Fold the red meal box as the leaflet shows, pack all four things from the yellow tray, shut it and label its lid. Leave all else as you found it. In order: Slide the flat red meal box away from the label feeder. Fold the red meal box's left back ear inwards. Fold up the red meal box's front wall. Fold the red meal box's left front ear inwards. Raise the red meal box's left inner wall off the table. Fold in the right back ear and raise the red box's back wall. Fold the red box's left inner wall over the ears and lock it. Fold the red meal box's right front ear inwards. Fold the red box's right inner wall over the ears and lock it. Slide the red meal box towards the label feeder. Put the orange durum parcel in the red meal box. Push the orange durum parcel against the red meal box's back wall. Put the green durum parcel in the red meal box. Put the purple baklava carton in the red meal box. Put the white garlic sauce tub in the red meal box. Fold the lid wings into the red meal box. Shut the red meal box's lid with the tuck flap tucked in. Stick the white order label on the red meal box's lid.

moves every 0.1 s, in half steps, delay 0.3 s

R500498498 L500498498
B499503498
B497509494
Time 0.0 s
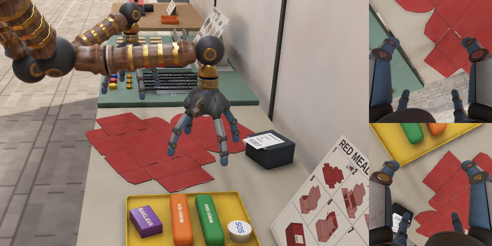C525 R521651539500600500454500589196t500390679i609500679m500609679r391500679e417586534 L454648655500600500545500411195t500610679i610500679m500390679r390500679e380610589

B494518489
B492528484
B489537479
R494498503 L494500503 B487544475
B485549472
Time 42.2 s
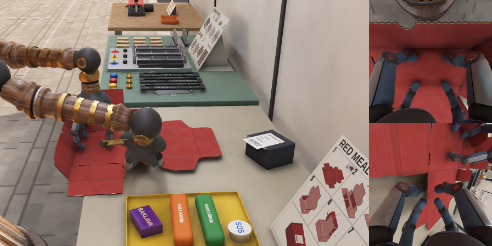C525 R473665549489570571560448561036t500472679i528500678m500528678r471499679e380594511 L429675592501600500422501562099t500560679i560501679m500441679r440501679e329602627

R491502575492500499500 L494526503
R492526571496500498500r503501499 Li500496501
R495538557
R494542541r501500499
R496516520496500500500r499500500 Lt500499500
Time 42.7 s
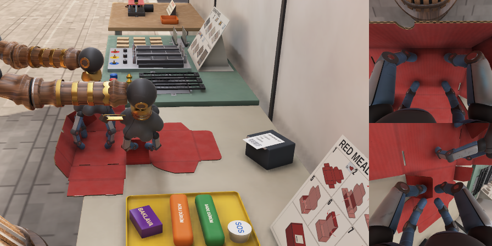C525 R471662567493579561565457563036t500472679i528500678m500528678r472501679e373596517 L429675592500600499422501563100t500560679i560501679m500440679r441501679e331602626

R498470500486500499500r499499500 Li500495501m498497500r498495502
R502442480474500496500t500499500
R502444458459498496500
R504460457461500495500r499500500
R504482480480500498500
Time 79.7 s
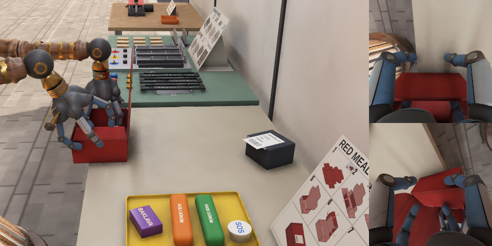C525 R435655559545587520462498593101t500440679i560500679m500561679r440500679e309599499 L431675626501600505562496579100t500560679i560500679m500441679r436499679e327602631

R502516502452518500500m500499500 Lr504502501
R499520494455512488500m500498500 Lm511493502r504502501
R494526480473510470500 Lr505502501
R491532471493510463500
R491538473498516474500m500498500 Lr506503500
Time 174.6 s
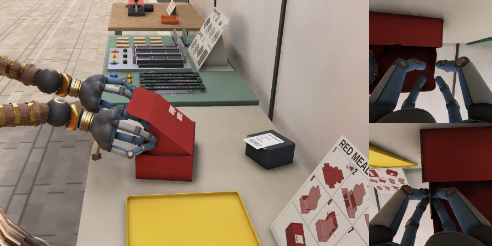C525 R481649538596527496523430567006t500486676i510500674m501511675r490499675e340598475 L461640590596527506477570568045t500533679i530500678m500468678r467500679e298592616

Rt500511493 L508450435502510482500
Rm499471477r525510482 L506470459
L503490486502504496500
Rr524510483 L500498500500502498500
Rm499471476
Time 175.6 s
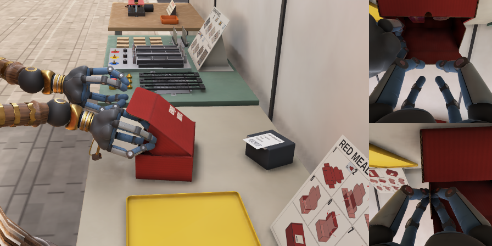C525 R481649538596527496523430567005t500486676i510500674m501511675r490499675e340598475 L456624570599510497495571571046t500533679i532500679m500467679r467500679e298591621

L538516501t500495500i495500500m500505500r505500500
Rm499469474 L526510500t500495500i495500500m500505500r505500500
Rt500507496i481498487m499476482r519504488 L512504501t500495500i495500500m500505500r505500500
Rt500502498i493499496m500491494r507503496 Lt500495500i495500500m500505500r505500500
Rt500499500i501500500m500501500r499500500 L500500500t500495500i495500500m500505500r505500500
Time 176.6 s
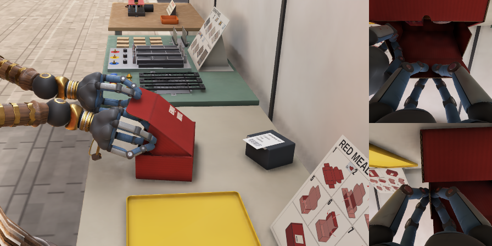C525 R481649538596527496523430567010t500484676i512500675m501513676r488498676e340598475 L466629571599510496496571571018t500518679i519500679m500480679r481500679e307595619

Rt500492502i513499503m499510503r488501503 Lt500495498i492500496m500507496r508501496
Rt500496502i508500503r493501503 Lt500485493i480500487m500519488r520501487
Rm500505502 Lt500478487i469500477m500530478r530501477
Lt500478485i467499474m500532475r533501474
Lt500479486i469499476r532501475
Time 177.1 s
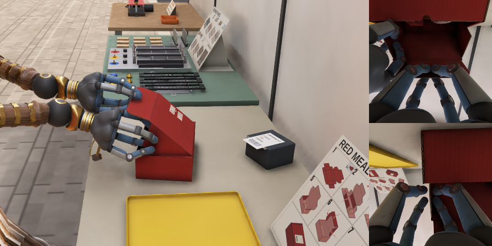C525 R482649538596527496523430568028t500475678i523500677m500522677r477499677e340598475 L466629571599510496496571571009t500515678i514500680m500486680r487499680e307595619

Lr531501476
R492496501 Li469498477m501531477
R466490503
R442482499502502500500t500497500i503500501m500503500r497500500
R437482474509506505500m500504500
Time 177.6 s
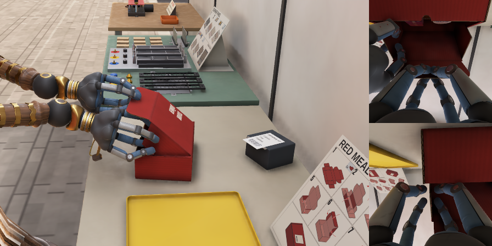C525 R482649538596527496523430568033t500474679i526500678m500526679r474500679e340598475 L467629571599511496495571571003t500511677i511501678m499488678r489499678e307595619

R453482442515512513500t500497500r497500500
R474484414526520518500m498504500
R495486398534526523500i501500500
R516492416541530530500
R535496445543532532500m499500500e522514520
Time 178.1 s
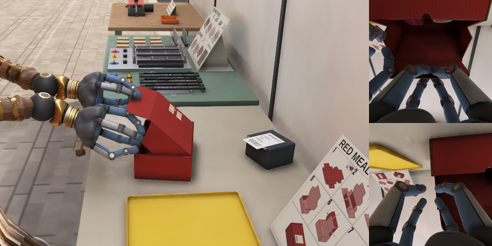C525 R469646532594533493530428563037t500471679i529500679m503527678r471500679e330594469 L467628571599510496496571571003t500510677i511500678m499488678r489498678e307595619

R549498459543534534500m500499500e549524532
R555498465545536536500 Li470498478m501532476r531503477
R562498472547538536500
R569500482550538538500
R576500493550536538500
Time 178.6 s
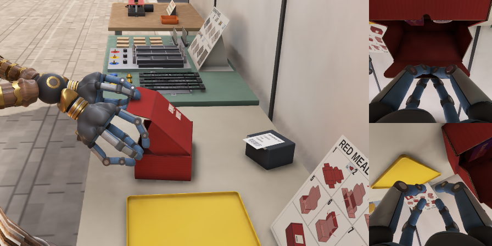C525 R475645511578561486562425521041t500470679i530500679m500530679r470500679e329595471 L466629571599510496495571571003t500510677i511500678m500488678r489498678e307595619

R579502503547534536500
R581502507545534534500
R581502505545534534500 Li470497478
R579502505545534534500
R579504505545534536500
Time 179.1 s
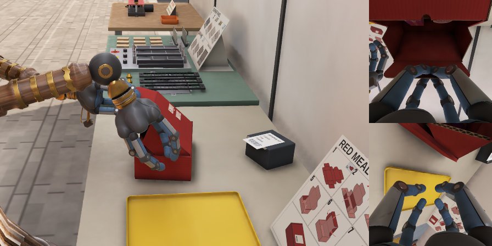C525 R493647507549587499581454465040t500470679i530500679m500530679r470500679e358602489 L466629571599511496495571571003t500510677i511500678m500488678r489498678e307595619

R579508513543532532500e636466536
R574516541530522521500
R565526574515512511500
R561534595504504504500 Lt500480486i471496478r530503477
R556538605
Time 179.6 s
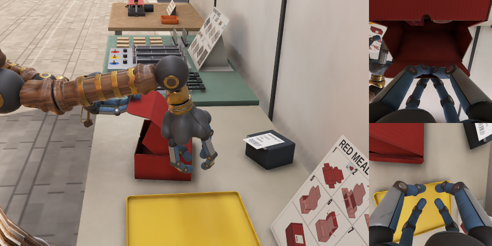C525 R516649510522594527571504429040t500470679i530500679m500530679r470500679e397597500 L466629571599511496495571571003t500510677i511500678m500488678r489498678e306595619

R548540606
R536540603
R517538595
R500536586
R490534583
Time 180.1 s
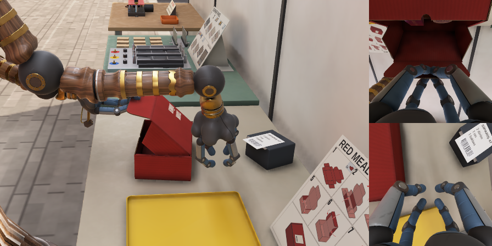C525 R533659536517593534567514427040t500470679i530500679m500530679r470500679e416588510 L466629571599510496495571571003t500510677i511500678m500488678r489498678e306595619

R487532578
R483528558 Li471495479
R479524536
R481514514
R488506503
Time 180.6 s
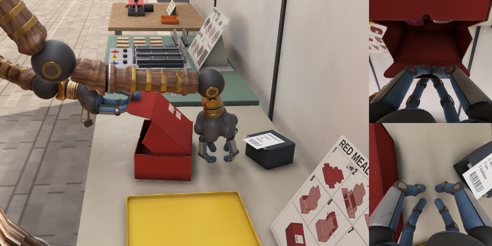C525 R534668560518593533567513427040t500470679i530500679m500530679r470500679e421584518 L466629571599510496495571571003t500510677i511500678m500488678r489498678e306595619

hold
hold
R498498498 L498502500502500498500
L496512500501500490500t499479485i472494479r530503478
L496520500500498480500
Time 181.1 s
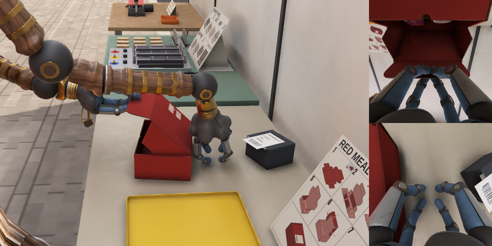C525 R531672565519593533567512427040t500470679i530500679m500530679r470500679e418585519 L466629571599510496495571571003t500510677i511500678m500488678r489498678e306595619

L498524498498498474500
L500526498498500476500
L502526498500500480500
L506526497501500484500
L510524497499500490500
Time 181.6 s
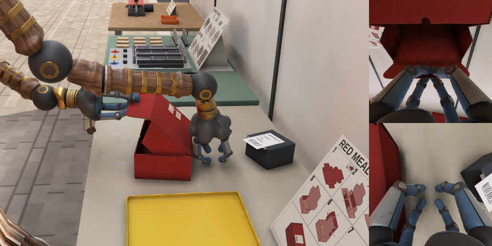C525 R531672565519593533567512427040t500470679i530500679m500530679r470500679e418585519 L466632571600498497504571571003t500510677i511499678m499488678r489498678e313597625

L510520497499500494500t499483488i477497484m501526482r524503483
L510518497500500496500t500493496i491498495m500511494r510501494
L512518497t500501500i501500500m500499500r499500500
L512514497
L508508497t500501500i502499500m501499500r499500500
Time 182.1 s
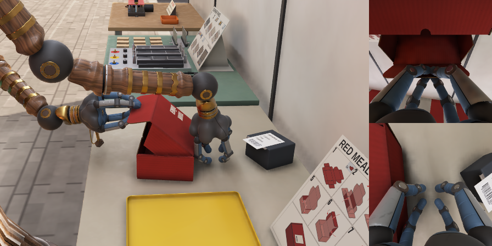C525 R531672565519593533567513427040t500470679i530500679m500530679r471500679e419585519 L467637571599483497514570570003t500510677i511500678m499488678r489498678e323599626

Rr499499500 L504506498t500501499i502499499m501499499r499501499
L504506500502500504500i501500499m502500499r500501499
L504506500503500506500t500508500i508500500m503493500r493502499
L502508500501500506500t500511501i510501501m504489500r489503500
L502510498499500506500t500509502i509500501m505488501r488504500
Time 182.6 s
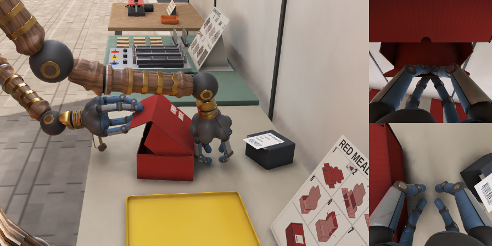C525 R531672565518593533567513427040t500470679i530500679m500530679r471500679e419585519 L469640571598482497515570570009t500513677i513499678m497485678r485497679e326600625

L502510498501500508500t500504501r492505501
L502508498501500508500t500506501i507500501m505490501r489505501
L500510498501500510500t500508500i508500500m505490500r489505500
L500512500501500514500r491505500
L502510500500500520500t500503500
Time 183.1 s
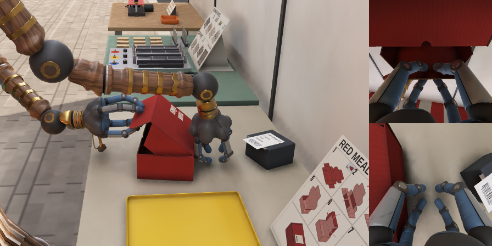C525 R531672565518593533567513427040t500470679i530500679m500530679r471500679e419585519 L470642571599487497511570571032t500523678i523500678m498472678r473498678e325600624

L502508498500500522500m505499500
Rr498499500 L500508498500502522500t500503500i503500500m504500500e472496480
L500510500500500526500m504502500r501503500e467494471
Rr498499501 L502508500503500530500r502503501
L502504498503500528500m504504501r503502501
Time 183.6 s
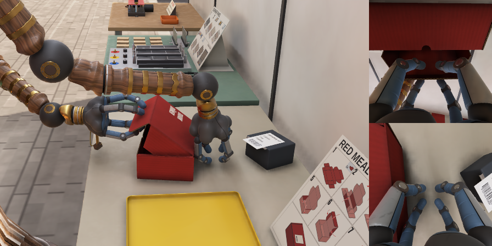C525 R531672565518593533567513427040t500470679i530500679m500530679r471500679e419585519 L470645571600500497502571571050t500531678i531500678m499461678r461500678e321599624

L502502498500500524500m504505501r504501501
L502502500500500522500t500497499i496500499m501504499r505499498
Rr499498500 L504502500502500522500t500490496i487499495m500510496r512498495e496500476
L506506499502500524500t500486494i482499492m500516493r517498492
Rr500498500 L506508499500500526500r516500493
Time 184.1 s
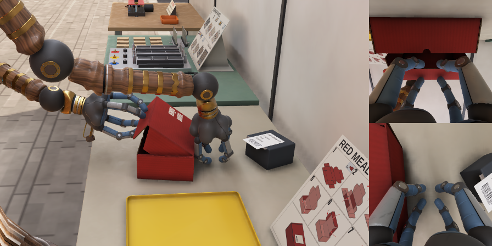C525 R531672565518593533567513427040t500470679i530500679m500530679r470500679e419584519 L469646571597523497486569571055t500536679i534501679m500462679r462502680e312597615

L506510497501500530500i486498493m505515495r511503496e537510535
L504514498501500536500t500490496i487498494m504511497r509502498e547512534
Rt500498501 L504516498501500538500
L506516495503500536500t500490495m504506500r505502500
Rt500497501 L510514495503500530500t500489495i487496493m504504501r504501501
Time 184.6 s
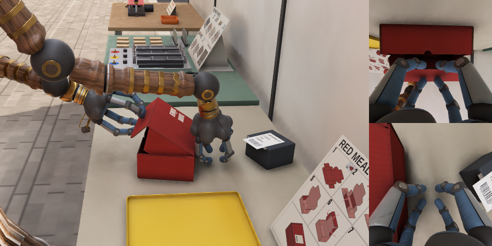C525 R532672564518593533567513427039t500472678i530500679m500530679r470500679e420584519 L469647571591541497473565571043t500532678i530502678m496470673r472498673e312597616

L511512493502502520500t500489495i487495494m504503502r503501501
Rt500496501r498497500 L512510495501502512500
hold
hold
Rt500495501 L510510499501506508500t500491497i491496496m502501502r502500501
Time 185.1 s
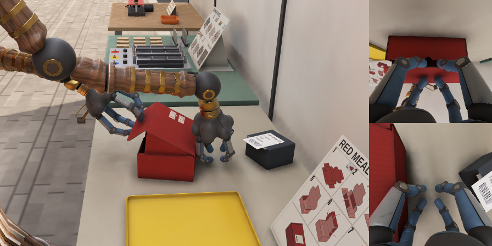C525 R532671564517592534567514427038t500472679i530500679m500530679r471501679e421583519 L467649571580560498460557572044t500537680i532506679m497473671r473501672e318599619

L508510501501508506500t500498499i498499499m500500501r501500500
Rr497497501 L506510503500508504500t500501500i501500500m500499500r499500500
L504510504500506502500i501500499r498500501
R488504501498502496500t500496501 Lt500501499i501499499m500497500r497499501
L504504502502502502500t500501499i501499499m500497501r496500502
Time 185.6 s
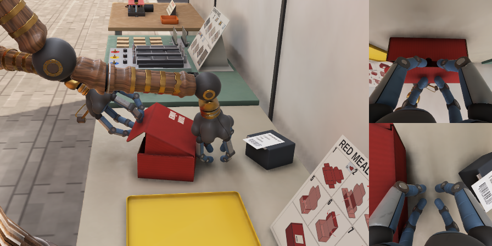C525 R532671564517592534567514427039t500471679i530500679m500530679r471500678e421583519 L467650571580560496461557573044t500538680i532506680m496474671r473501671e317598620

Lt500505499i507497499m501489504r489500505
R490504503t500498500r498500500 L506498499500502500500t500504498i510495499m503482507r482499508
L510496497i509493499m504477509r477499509
Rt500499500 L512494497t500500499i503496500m504477508r477499508
L516494497t500498500m503480507r478499507
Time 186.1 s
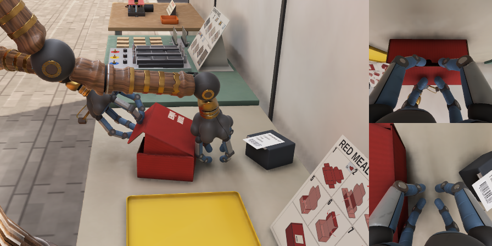C525 R532672564518592534566514427042t500469679i530500679m500530679r470498679e420584519 L467651572580560494463556574051t500542680i537506679m496472670r472501671e317598620

L520496496i498500501m503481506r480499506
Rt500498501r499500501 L522498496m502484504
L520500496m502487503r487501503
Lm501493501r493501501
Rr500499500 Lm500499500r497501500
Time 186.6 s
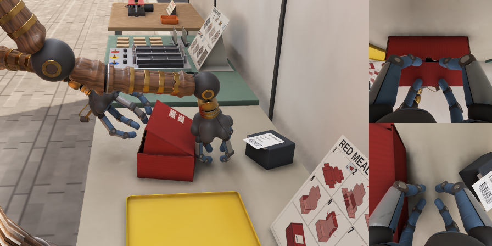C525 R532671564518592534567514427040t500470679i530500679m500530679r469500679e420584519 L469649572580559493464557574073t500543679i544500679m500451679r451499679e319599620

Rr501499500 Lm499502500r501501499
Rt500499500r501499499 Lm499505499r503501499
Lm498506499r505501499
L502498500m498507499r507500499
Rt500499500r500499500 Lm497506499r507499499
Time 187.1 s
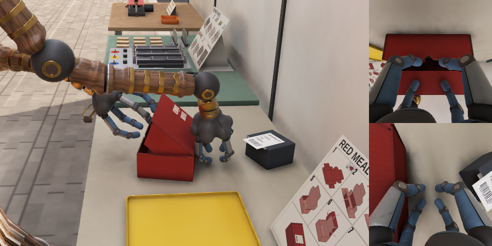C525 R532671564518592534567514427041t500469679i530500679m500530679r469500680e419584519 L472649572580560493464557574082t500543679i543500679m502441681r442500681e321599620

Lm497506499r506499499
Lr505499499
Rt500499501 Lm498503499r504499499
Lm498502500
hold
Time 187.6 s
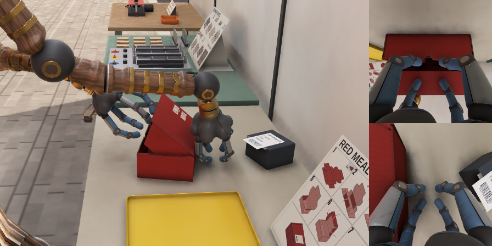C525 R532671564518592534567514427040t500470679i530500679m500530679r470500679e419584519 L472649572580560493464557574072t500543679i543500679m501451679r451501679e321599620

Lm498500501r500499500
R492504501t500501500 L498502500r499500500
L490508501500500504500
L482514502501500508500m499498500
L482520500501500508500r501500500
